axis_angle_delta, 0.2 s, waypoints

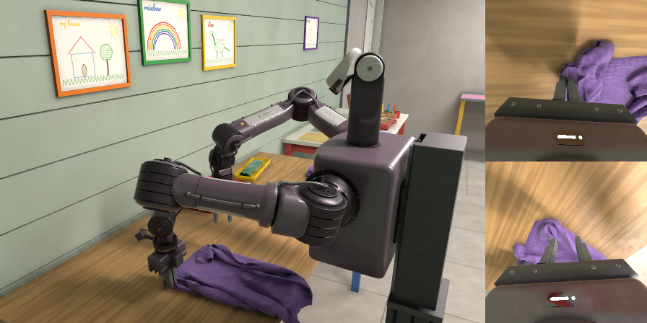R 504 -90 910, -1 0 -100, -70 -71 0, 36. L 525 149 795, 0 -10 -99, 0 -99 10, 4. Base. Camera -161 885 1486, 49 -81 -31, -86 -52 0

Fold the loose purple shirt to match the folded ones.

right position: 0.0 0.0 0.0
left position: -0.1 -0.2 -0.3; rotation: 0.17 -0.74 0.65 0.2; gripper: 0.3
base: 0.1 0.0 0.0
